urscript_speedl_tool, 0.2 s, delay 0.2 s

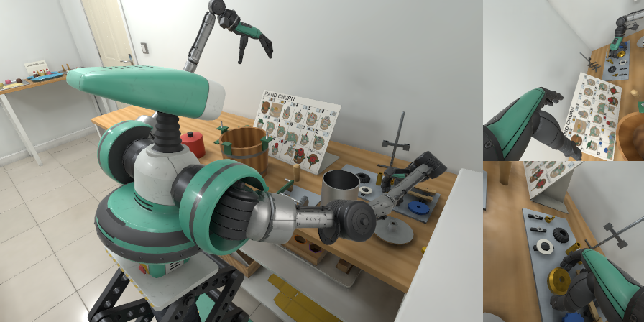R 481 645 752, 0 100 0, -4 0 100, 61, tips 15 9 124, 24 86 126, 6 85 125, -10 40 66, -21 39 60. L 35 200 1087, 9 97 22, -99 10 -3, 96, tips 15 12 123, 21 -106 124, 4 -106 125, -13 -107 122, -28 -104 102. Base. Camera 669, -5 52 86, 100 9 0

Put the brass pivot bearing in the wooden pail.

speedl(in_tool([0.000, 0.000, 0.000, 0.00, 0.00, 0.00]), a=5) # right
rq_move(135) # right
set_thumb([0.000, 0.014, 0.000]) # right
set_index([0.000, -0.023, 0.000]) # right
set_middle([0.000, -0.022, 0.000]) # right
set_ring([0.000, 0.000, 0.000]) # right
set_little([0.000, 0.000, 0.000]) # right
speedl(in_tool([0.000, 0.000, 0.000, 0.00, 0.00, 0.00]), a=5) # left
rq_move(0) # left
set_thumb([0.000, 0.000, 0.000]) # left
set_index([0.000, 0.000, 0.000]) # left
set_middle([0.000, 0.000, 0.000]) # left
set_ring([0.000, 0.000, 0.000]) # left
set_little([0.000, 0.000, 0.000]) # left
set_base([0.000, 0.000, 0.00])
